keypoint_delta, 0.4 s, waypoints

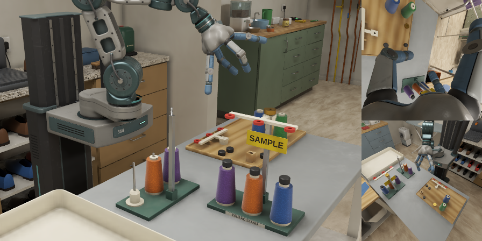R 184 281 1300, 63 77 -4, 32 -31 -90, 61, tips 0 -40 157, 123 0 138, 0 40 158, -125 0 138. Base. Camera 1398, 0 33 94, 100 -1 0

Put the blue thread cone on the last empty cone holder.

R567562592488490549504514539t500499500i500500500m500500500r500500500 B500500500
